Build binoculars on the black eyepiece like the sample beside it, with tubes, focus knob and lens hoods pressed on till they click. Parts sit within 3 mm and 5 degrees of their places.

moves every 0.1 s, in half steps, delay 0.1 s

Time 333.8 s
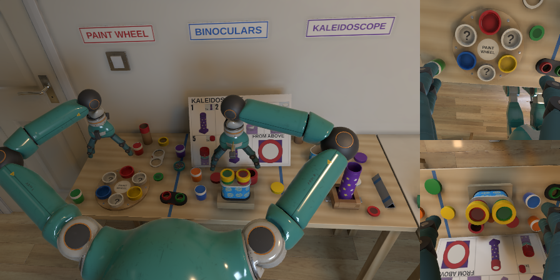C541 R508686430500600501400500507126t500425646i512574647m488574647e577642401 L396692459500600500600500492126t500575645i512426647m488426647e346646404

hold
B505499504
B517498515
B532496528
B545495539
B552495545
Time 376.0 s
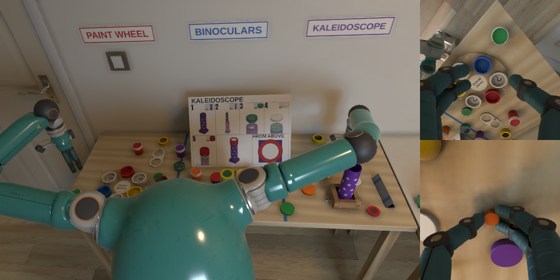C541 R626739480500600500507500600013t500485646i512515647m488514647e598658414 L364692448500600500441500581050t500534645i512467646m488467647e328653386

Rt500512495i500494497m500494497
Ri500493497
R500500500m500493497
R500484500500498500500i500492497
R500454500500496500500
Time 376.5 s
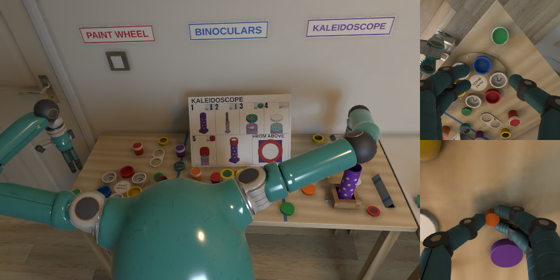C541 R626739480500600500507500600010t500486645i512514646m488513646e598658414 L364692448500600500441500581050t500534645i512467646m488467647e328653386

R493434500500492500500
R483428501500490500500
R464436500500490500500e504498476
R440452500499490502500e504502476
R421464500499488502500
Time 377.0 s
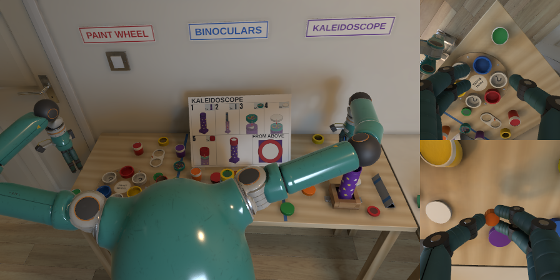C541 R622723480500600501500499600010t500486645i512514646m488513646e598657409 L364692448500600500441500581050t500534645i512467646m488467647e328653386

R409468499498488499500
R402466499498488499500
R399466500499486502500
R399466500501486503500
R397466499499486502500
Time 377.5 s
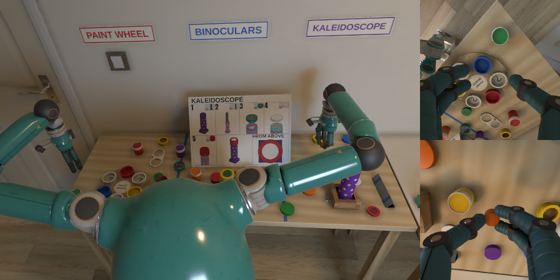C541 R597713480501600500488500599010t500486645i512514646m488513646e598656405 L364692448500600500441500581050t500534645i512467646m488467647e328653386

R397472499499486502500
R396482500499486502500
R395492499499486502500
R393498498500486500500
R395500499500488500500
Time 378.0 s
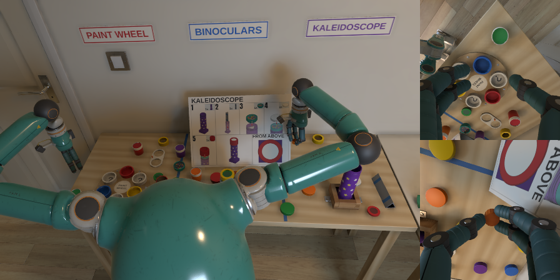C541 R568706479500600500474500597010t500486645i512514646m488513646e597655411 L364692448500600500441500581050t500534645i512467646m488467647e328653386

R395500499499488502500
R395500499499486502500
R395500499501486503500
R393500501502486501500e465488570
R392500500500486500500
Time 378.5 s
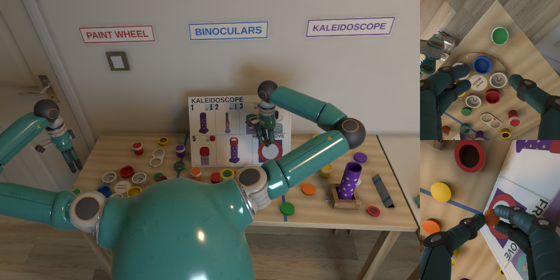C541 R539706479500600500462500593010t500486645i512514646m488513646e592655427 L364692448500600500441500581050t500534645i512467646m488467647e328653386

R395498499500486500500
R396502497499486502500
R395502499501488503500
R393500501501488503500
R395500502500486500500e421488567
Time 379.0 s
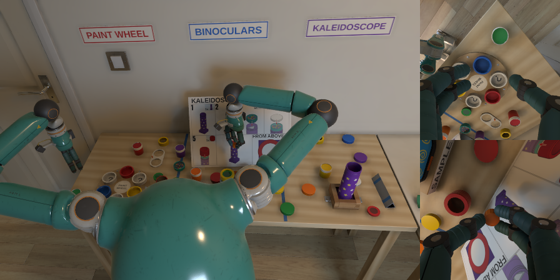C541 R509707479500600500451500587010t500486645i512514646m488513646e577652449 L364692448500600500441500581050t500534645i512467646m488467647e328653386

R394500504500486500500e412488564
R395500509500486500500e409492557
R396500512500486500500
R396500515502486501500
R396500519501486503500
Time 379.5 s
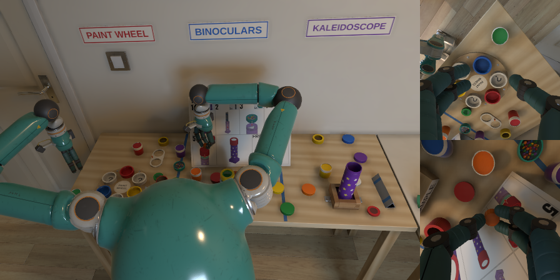C541 R479707480501600500439501580010t500486645i512514646m488513646e552649466 L364692448500600500441500581050t500534645i512467646m488467647e328653386

R398508526501486503500
R401520530502486501500e401508522
R402528531500488500500
R406534533502488501500
R408538537502486501500
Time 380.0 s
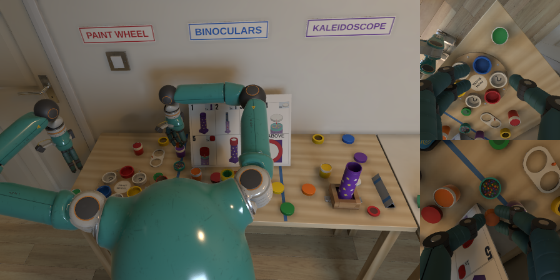C541 R451710487501600499430501571010t500486645i512514646m488513646e525652474 L364692448500600500441500581050t500534645i512467646m488467647e328652386

R411536539502486501500
R413536540502486501500
R417534538502488501500e404528481
R431536531502488501500e414524478
R453540524502490501500
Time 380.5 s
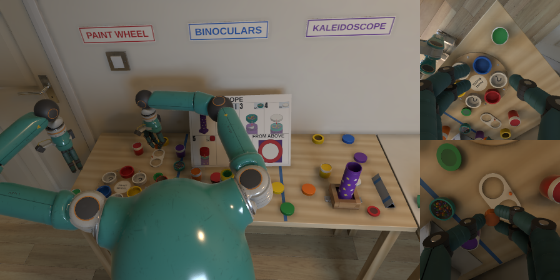C541 R426720497501600499421501562010t500486645i512514646m488513646e497661473 L364692448500600500441500581050t500534645i512467646m488467647e328653386

R473546515502492501500
R488552507502494501500
R496540502502496501500
R500520500
hold
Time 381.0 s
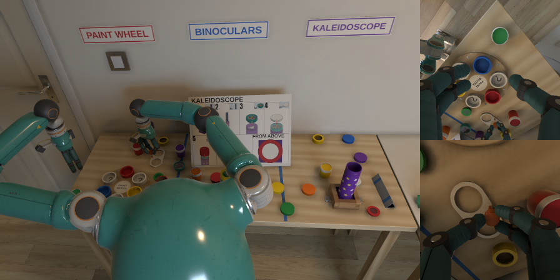C541 R419732501500600500417500556010t500486645i512514646m488513646e487669470 L364692448500600500441500581050t500534645i512467646m488467647e328652386

hold
R501506498
R501512496
R501514496
R501514498
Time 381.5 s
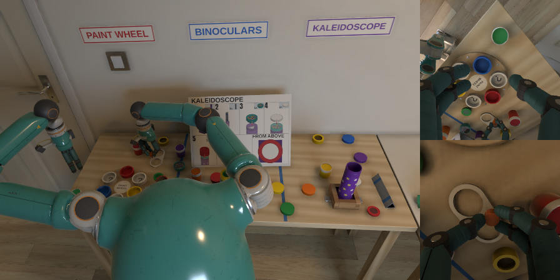C541 R419735500500600500417500556010t500486645i512514646m488513646e488670470 L364692448500600500441500581050t500534645i512467646m488467647e328652386

R500510500
R500506500t500509497
R500504500
hold
hold
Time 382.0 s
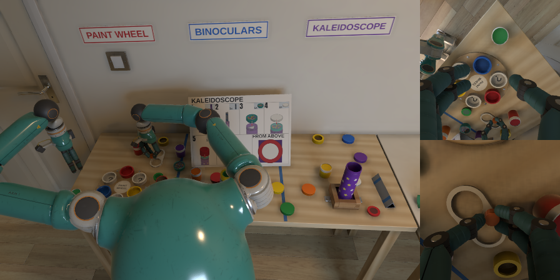C541 R419737500500600500417500556010t500486645i512514646m488513646e488672470 L364692448500600500441500581050t500534645i512467646m488467647e328652386

hold
Rt500505499i500496499m500496499
R500502500t500500499i500499500m500499500
Rt500499500i500502500m500502500
R500498500t500498500i500503500m500503500
R500484500t500497500i500504500m500504500
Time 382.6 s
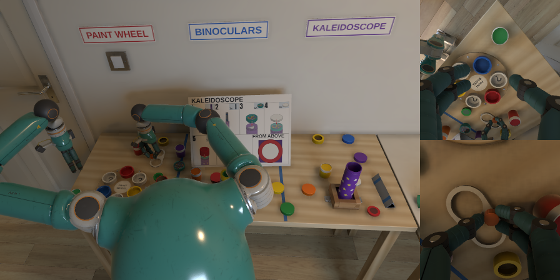C541 R419737500500600500417500556013t500484646i512515647m488514647e488672470 L364692448500600500441500581050t500534645i512467646m488467647e328652386

R496472502t500494500i500506500m500506500
R481478514i500504500m500504500
R468496522
R476508515
R492514504
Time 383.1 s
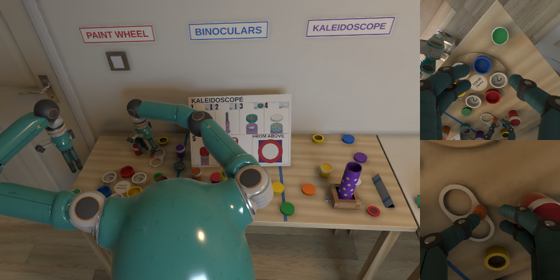C541 R416733503500600500417500556025t500478646i512521647m488520647e481671467 L364692448500600500441500581050t500534645i512467646m488467647e328652386

R501514503
R502518501
R500522500
R499524502
R501516503
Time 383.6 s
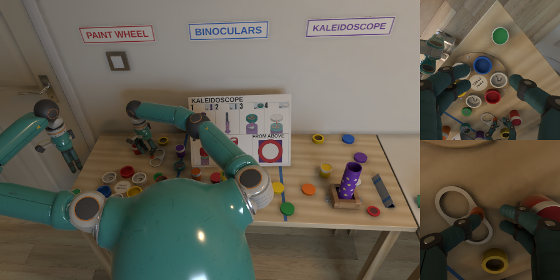C541 R415735503501600500417500556024t500480644i512521647m488520647e479673466 L364692448500600500441500581050t500534645i512467646m488467647e328652386

R499506502
R499496502
R503490499t500497502
R519490489t500498501e539482521
R532494481t500501500e558480529
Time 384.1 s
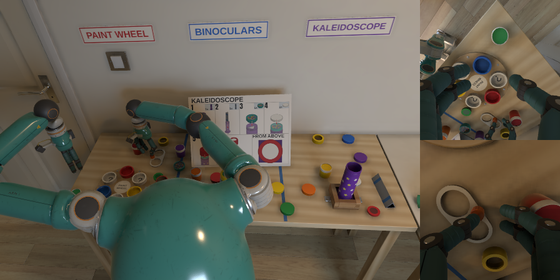C541 R415733503500600500417500556026t500477646i512521647m488520647e480672466 L364692448500600500441500581050t500534645i512467646m488467647e328652386

R524500485t500501499e538486518
Re511494505
hold
hold
R502508501
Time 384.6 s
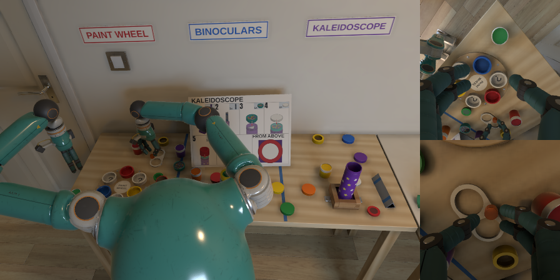C541 R419733500500600500417500556025t500478645i512521647m488520647e488669470 L364692448500600500441500581050t500534645i512467646m488467647e328652386

R502516501t500504500i500495500m500496500
R500522500t500505500m500495500
R500522500i500495500m500495500
R500514500t500505500i500494500m500495500
Rt500505500i500494500m500495500
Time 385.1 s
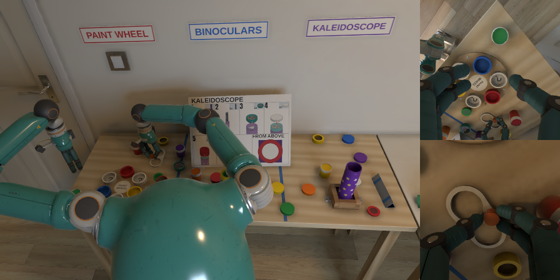C541 R419737500500600500417500556017t500482645i512516647m488516647e488671470 L364692448500600500441500581050t500534645i512467646m488467647e328652386

Rt500502500i500494500m500495500
Rt500502499i500498499m500498499
R499496502t500507497i500495497m500496498
R500490500t500512495i500492496m500493497
Rt500513495m500492497
Ri500491497m500491497
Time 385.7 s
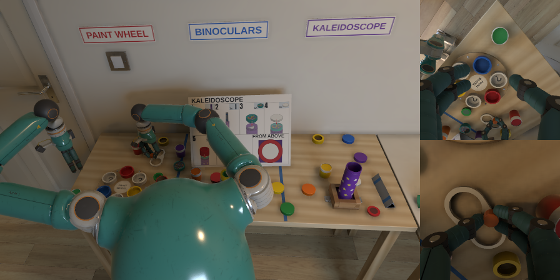C541 R419737501500600500417500556011t500484645i512513647m488513647e487671470 L364692448500600500441500581050t500534645i512467646m488467647e328652386

hold
hold
R500470500
R500440500500498500500
R502432494500492500500
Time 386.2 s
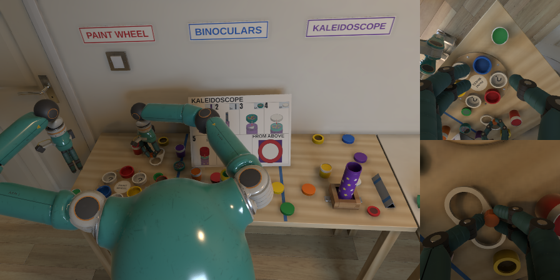C541 R419734500500600500417500556010t500486645i512512647m488512647e488670470 L364692448500600500441500581050t500534645i512467646m488467647e328652386

R508438484500484500500
R519446457500470500500
R530450434500454500500e554456512
R537456419501446498500
R540460411499442497500
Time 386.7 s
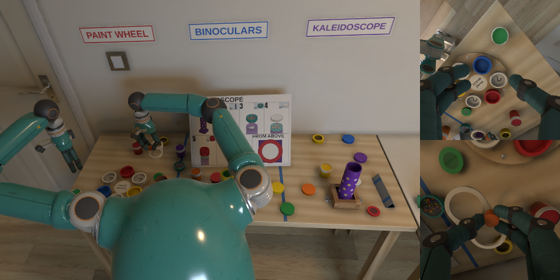C541 R423717492500600501406499535010t500486645i512512647m488512647e496659472 L364692448500600500441500581050t500534645i512467646m488467647e328653386

R540462409498442499500
R542466408500442500500e548476503
R544472406500442500500e539474500
R542478405498442499500
R541484402498442499500
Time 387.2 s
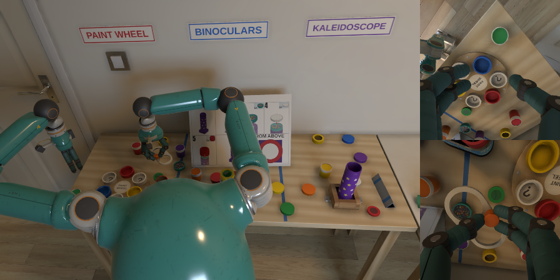C541 R435707467499600503402500481010t500486645i512512647m488512647e510652473 L364692448500600500441500581050t500534645i512467646m488467647e328653386

R542488405498444499500
R541494410498446499500
R537500416499450502500e508494498
R528506437499462502500
R519510457498476499500
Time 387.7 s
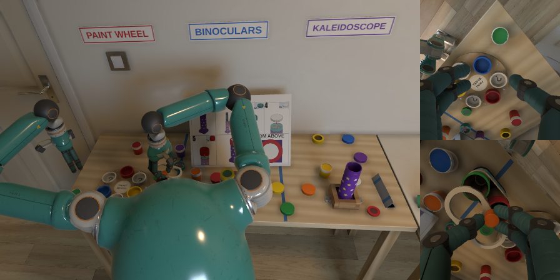C541 R446705441497600503425500434010t500486645i512512647m488512647e515650473 L364692448500600500441500581050t500534645i512467646m488467647e328653386

R510510478498488499500
R502504494498496499500
hold
R500500500
R500502500
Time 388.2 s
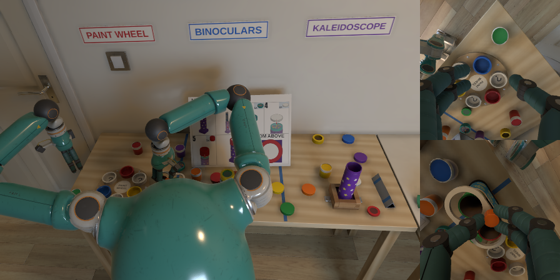C541 R448706435497600502433499425010t500486645i512512647m488512647e514650473 L364692448500600500441500581050t500534645i512467646m488467647e328653386

R502510501
R501518503502500501500t500508496i500493497m500493497
R501518503t500503499i500498499m500498499
R500512500t500499500i500501500m500501500
R498506499t500498500i500502500m500502500
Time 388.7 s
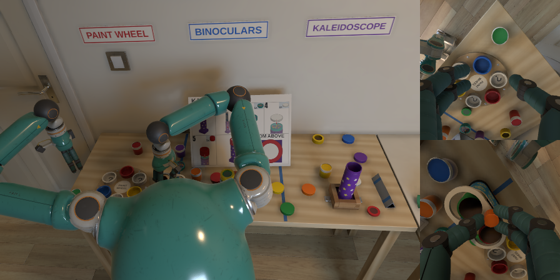C541 R449709436497600502433500426010t500485645i512512647m488512647e514652474 L364692448500600500441500581050t500534645i512467646m488467647e328653386

Rt500497500i500503500m500503500
Rt500496500i500504500m500504500
Rt500487500i500513500m500513500
Rt500481500i500520500m500520500
Rt500480500i500522500m500522500
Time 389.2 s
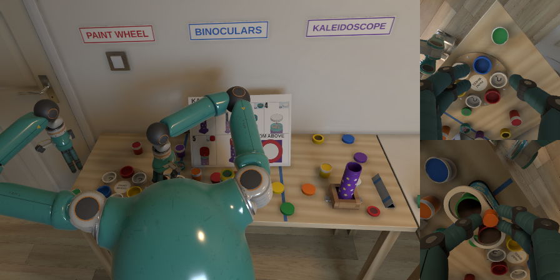C541 R448710436497600502433500426019t500481645i512517647m488517647e514652474 L364692448500600500441500581050t500534645i512467646m488467647e328653386

hold
hold
R502488501
R502476501500496500500i500501500m500501500
R501476503498482499500
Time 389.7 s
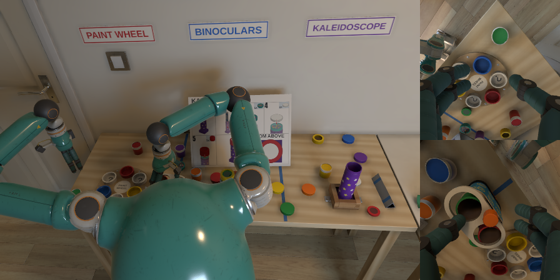C541 R449710436497600502433500425064t500459645i512540647m488540647e514652474 L364692448500600500441500581050t500534645i512467646m488467647e328653386

R500482507497466498500
R502492516498458496500
R504498519499456497500
R504502519499456497500e509510504
R502502518499460497500
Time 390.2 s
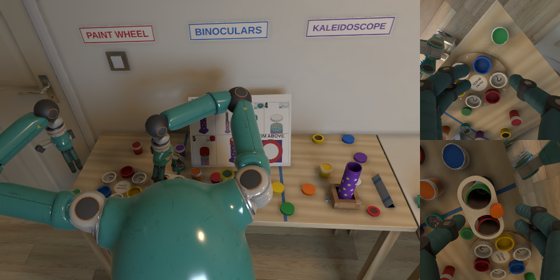C541 R449705439498600500459500409065t500459645i512540647m488540647e516654474 L364692448500600500441500581050t500534645i512467646m488467647e328653386

R502500511499476497500
R501500503501492498500
hold
hold
R499518502
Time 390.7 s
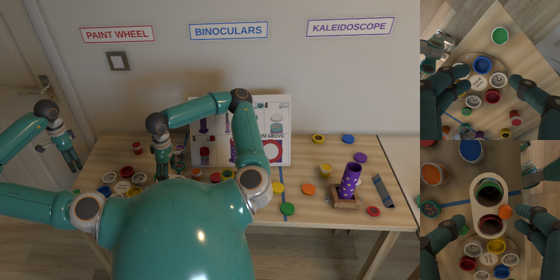C541 R450705441500600500478500403065t500459645i512540647m488540647e516655475 L364692448500600500441500581050t500534645i512467646m488467647e328653386

R499534502t500504500i500496500m500496500
R499536502t500505500i500495500m500495500
R500528500t500505500i500495500m500495500
R501516498t500505500i500495500m500495500
Rt500505500i500495500m500495500
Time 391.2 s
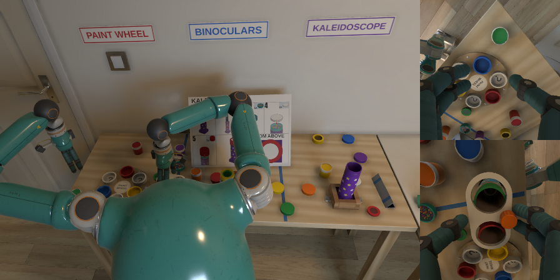C541 R449712441500600500477500403058t500462646i512537647m488537647e516659476 L364692448500600500441500581050t500534645i512467646m488467647e328653386

Rt500500499i500499500m500499500
Rt500503499i500498499m500498499
Rt500507499i500495499m500495499
Rt500508499
hold
R494498501i500495499m500495499
R492496502498500499500
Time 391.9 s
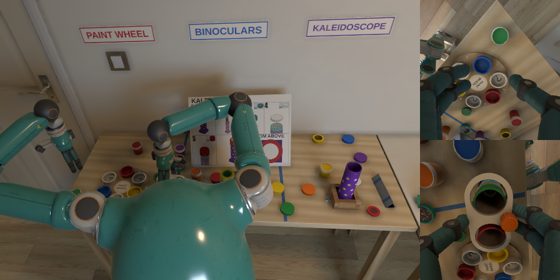C541 R449713441500600500477500403053t500465645i512535647m488534647e516659476 L364692448500600500441500581050t500534645i512467646m488467647e328653386

R490496501
R490500501
R494506501
R500514500
R500524500
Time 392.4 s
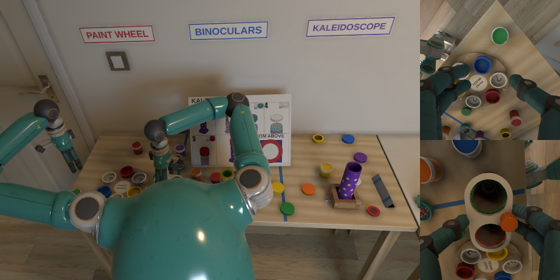C541 R447713442501600500477500403053t500465645i512534646m488534646e514659476 L364692448500600500441500581050t500534645i512467646m488467647e328653386

R500528500t500505500i500496500m500496500
R500530500t500502500i500499500m500499500
R500528500t500499500i500501500m500501500
R500516500t500498500i500502500m500502500
Rt500497500i500503500m500503500
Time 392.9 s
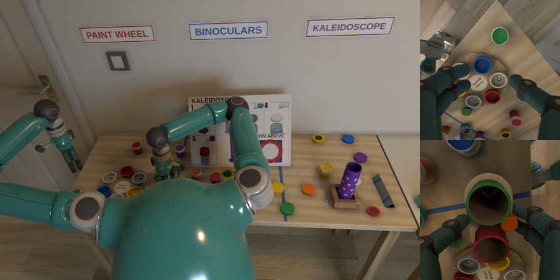C541 R447721442501600499477500403055t500463645i512535647m488535647e513664476 L364692448500600500441500581050t500534645i512467646m488467647e328653386

Rt500496500i500504500m500504500
Rt500496500i500504500m500504500
hold
hold
R500474500
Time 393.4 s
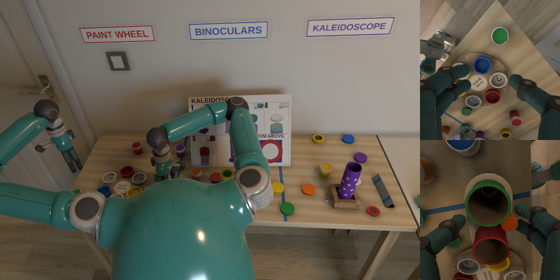C541 R447721442501600500477500403064t500459645i512540647m488540647e513664476 L364692448500600500441500581050t500534645i512467646m488467647e328653386

R500450500t500504500i500496500m500496500
R498446503500498500500t500505500i500495500m500495500e500464493
R494456508500496500500t500505500i500495500m500495500e503470495
R483470525500488500500t500505500i500495500m500495500
R473484544500478500500t500508499i500494499m500494499
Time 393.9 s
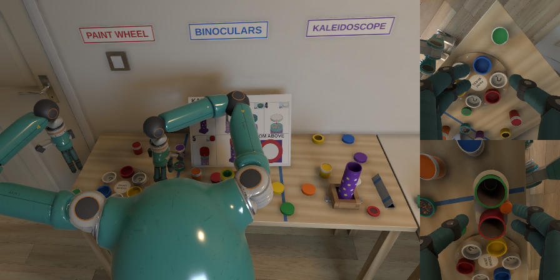C541 R447710442500600500479500402056t500463646i512536647m488536647e514658475 L364692448500600500441500581050t500534645i512467646m488467647e328652386

R460494563500470500500t500502500i500498500m500498500
R453504574500464500500t500509498i500493499m500493499
R452514576500460500500t500498500i500501500m500501500
R455526574502460501500e474520499
R465542559502464501500i500503501m500503501e478524500
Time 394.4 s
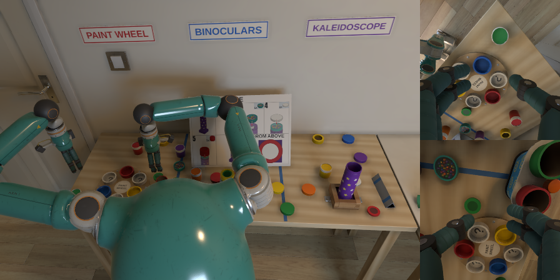C541 R435710461501600499512499401044t500470645i512530646m488530646e508662475 L364692448500600500441500581050t500534645i512467646m488467647e328652386

R474556543502468501500e484534502
R483570525502466501500e491544503
R492576512501466503500e498542503
R499568504500478500500
R499550502502490501500
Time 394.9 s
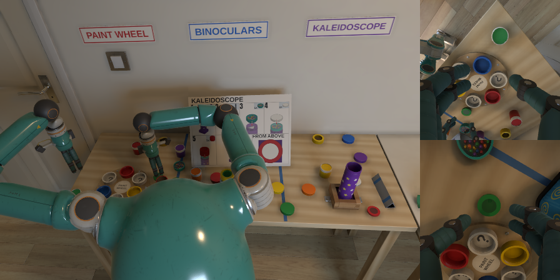C541 R430728470500600500542499409049t500466645i512533647m488533647e504671476 L364692448500600500441500581050t500534645i512467646m488467647e328653386

R500530500
hold
hold
hold
R497512501
R497526501t500504501i500495500m500495500
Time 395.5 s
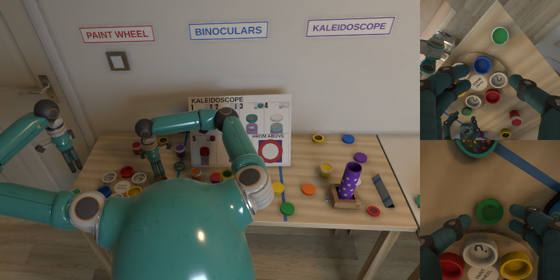C541 R430733470500600500544500410049t500466645i512533647m488533647e504675476 L364692448500600500441500581050t500534645i512467646m488467647e328652386

R497528501
R500520500t500505500i500494500m500495500
R500510500t500506500i500494500m500495500
R500504500t500506500i500494500m500494500
Rt500501500i500499500m500495500
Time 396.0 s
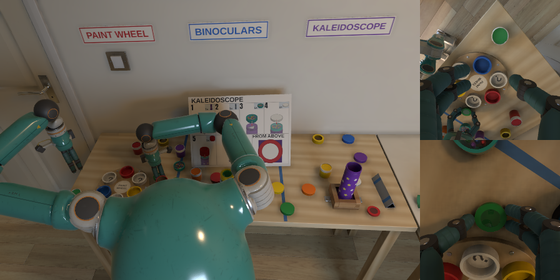C541 R429738470500600500544500410040t500471646i512527647m488528647e504678476 L364692448500600500441500581050t500534645i512467646m488467647e328652386

Rt500503499i500497499m500498499
Rt500505498i500496499m500497499
Rt500506498
R500496500i500496499m500496499
R500472500
R500444500500504500500
